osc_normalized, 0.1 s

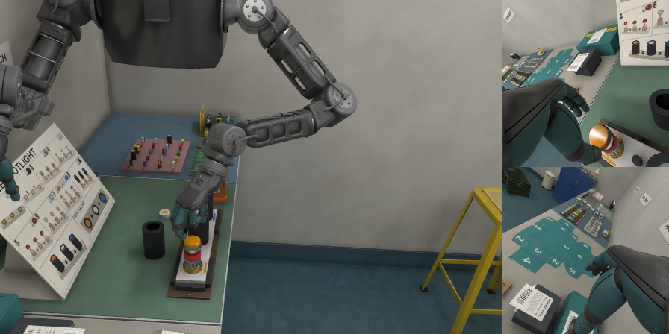R 679 -162 1163, 0 0 -100, 100 0 0, 96, tips 15 -12 123, 21 106 124, 4 106 125, -13 107 122. L 434 131 980, 0 -1 -100, -82 58 0, 59, tips 15 -10 124, 24 -84 125, 6 -84 125, -10 -40 66. Base. Camera 1300 267 1626, -88 0 -48, -3 100 5

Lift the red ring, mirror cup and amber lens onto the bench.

[0.000, 0.000, 0.000, 0.000, 0.000, 0.000, -1.00, 0.000, 0.000, 0.000, 0.000, 0.000, 0.000, 0.000, 0.000, 0.000, 0.000, 0.000, 0.000, 0.003, -0.003, -0.084, 0.000, 0.000, 0.000, -0.24, 0.000, 0.000, 0.000, 0.000, 0.000, 0.000, 0.000, 0.000, 0.000, 0.000, 0.000, 0.000, 0.000, 0.000, 0.000]
